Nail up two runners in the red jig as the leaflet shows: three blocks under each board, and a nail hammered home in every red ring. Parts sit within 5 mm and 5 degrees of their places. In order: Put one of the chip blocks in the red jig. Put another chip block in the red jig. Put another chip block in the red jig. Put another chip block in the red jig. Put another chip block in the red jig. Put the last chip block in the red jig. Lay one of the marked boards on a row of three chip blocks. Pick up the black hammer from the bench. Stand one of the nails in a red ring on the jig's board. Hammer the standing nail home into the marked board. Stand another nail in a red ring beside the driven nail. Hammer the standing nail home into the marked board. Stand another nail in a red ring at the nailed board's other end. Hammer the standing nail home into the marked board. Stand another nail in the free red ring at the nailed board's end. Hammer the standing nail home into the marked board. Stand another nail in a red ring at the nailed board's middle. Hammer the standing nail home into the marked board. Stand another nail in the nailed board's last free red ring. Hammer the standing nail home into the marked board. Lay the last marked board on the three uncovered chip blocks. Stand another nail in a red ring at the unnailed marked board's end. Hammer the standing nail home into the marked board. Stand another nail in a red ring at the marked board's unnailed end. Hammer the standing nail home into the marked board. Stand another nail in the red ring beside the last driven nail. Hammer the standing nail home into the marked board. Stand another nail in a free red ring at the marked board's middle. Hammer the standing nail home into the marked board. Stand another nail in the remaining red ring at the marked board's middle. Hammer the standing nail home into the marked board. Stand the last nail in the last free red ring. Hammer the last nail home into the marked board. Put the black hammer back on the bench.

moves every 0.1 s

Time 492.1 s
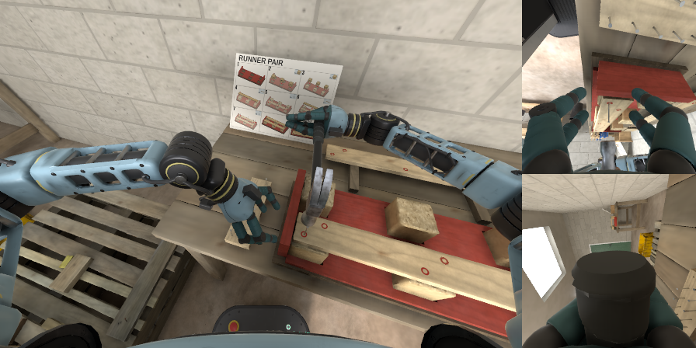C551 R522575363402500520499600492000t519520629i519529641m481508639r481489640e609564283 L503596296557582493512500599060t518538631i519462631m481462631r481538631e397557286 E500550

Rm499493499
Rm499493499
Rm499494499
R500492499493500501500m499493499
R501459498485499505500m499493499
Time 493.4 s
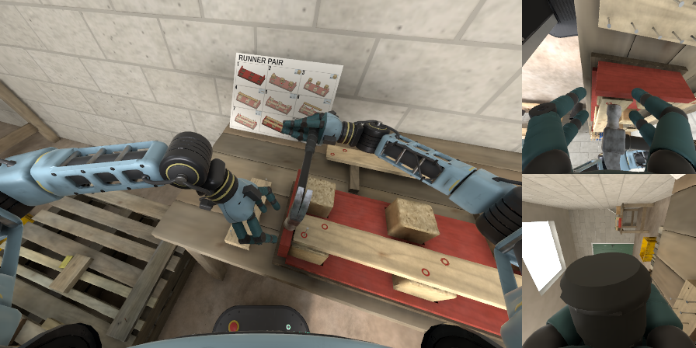C551 R521573363402495520494600495000t519520629i519528641m481513640r481489640e608565283 L503597296557582493512500599060t518538631i519462631m481462631r481538631e397557286 E500550

R494558497516501495500i500467494m500495499e485528504
R489602500528503492500i500465493m500497500e478548505
R494556501515502496500i500461492m500502500e487527503
R504449499483499503500i500456491e511473500
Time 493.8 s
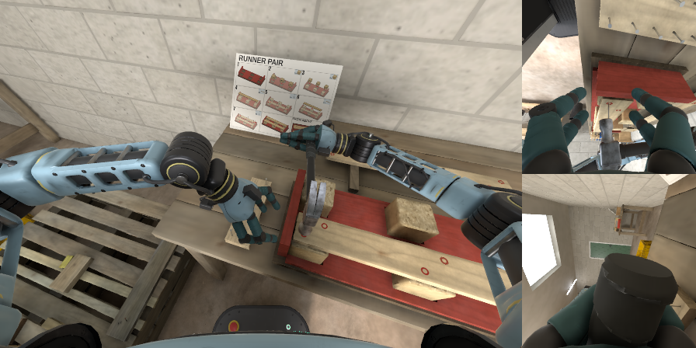C551 R519590363402496521498599510000t519523627i519532641m481508639r481489640e604574283 L503597296557582493512500599060t518538631i519462631m481462631r481538631e397557286 E500550

R510386495463497507500i500454490m500502500e521445498
R505450496485499502500i500453490m500502500e509476500
R494558498517502495500i500450487m500495499e485530504
R490601501529503492500i500448486m500495499e477550505
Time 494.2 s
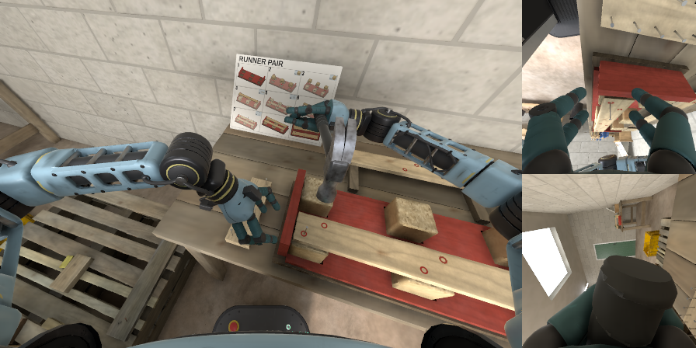C551 R521570363402496520494599490000t519522628i519532641m481514640r481489640e607567284 L503597297557582494512499599060t518538631i519462631m481462631r481538631e397557287 E500550

R494556501516502496500i500445484m500499500e487527503
R504449499483499504500i500444483m500498499e511475499
R510387495464498508500i500442481r500501500e522443498
R504451496486500502500i500440480e510475500
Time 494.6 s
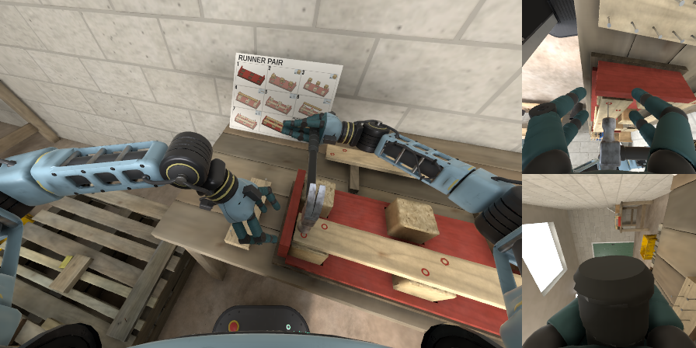C551 R521574363402495519494600493000t519521628i519530641m481518641r481489640e607566283 L503597296557582493512500599060t518538631i519462631m481462631r481538631e397557286 E500550

R493558498518502495500i500442481m500491499e485529503
R490601500528503492500i500442480e477550505
R494563501517502495500i500440478m500498500r500499500e486530501
R504490499492500497500r500500499e506489499
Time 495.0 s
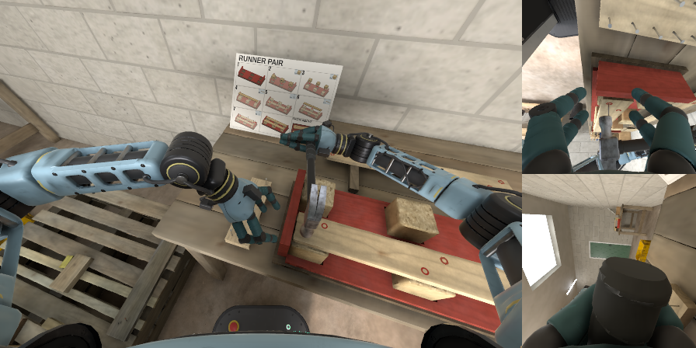C551 R519590363402496520498600509000t519521628i519530641m481511640r481490640e603574284 L503597297557582493512500599060t518538631i519462631m481462631r481538631e397557286 E500550

R510448496476499497500r500499500e517464498
R509447496477499498500i500442480r500501500e515464498
R505470497e507479500
R501490499493500500500m500494499e501491502
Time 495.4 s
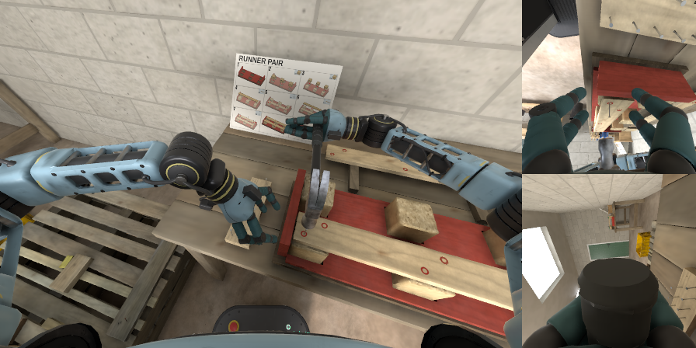C551 R522577363402503519501599490000t519521628i519529641m481516641r481489640e608564284 L503597297557582493512499599060t518538631i519462631m481462631r481538631e397557287 E500550

Rm500493499e499497502
Rm500493499
Rm500492499
R500491498495500501500m500490498
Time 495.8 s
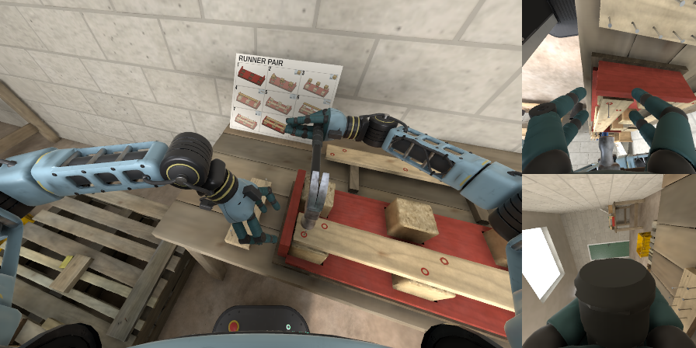C551 R522578363402502520500600490000t519521628i519529641m481518641r481490640e608564283 L503597296557582493512500599060t518538631i519462631m481462631r481538631e397557286 E500550

R502458499487500507500e503486501
R502439499483500512500m500488498e504482501
R496503500504500506500m500486497e493512504
R489589501530502496500m500486497e475550507
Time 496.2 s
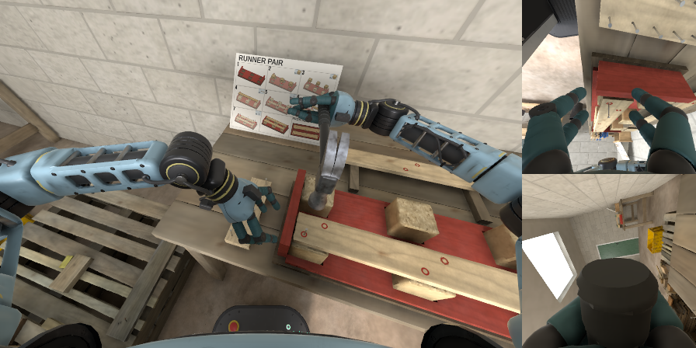C551 R522565363402494520491598484000t519521628i519530641m481511640r481490640e609562283 L503597296557582493512499599060t518538631i519462631m481462631r481538631e397557286 E500550

R489610501533503493500e471557508
R494557500516502496500m500495499e485528503
R504451498482500503500m500499500r500499500e513475499
R509388494463498507500m500503501e526444496
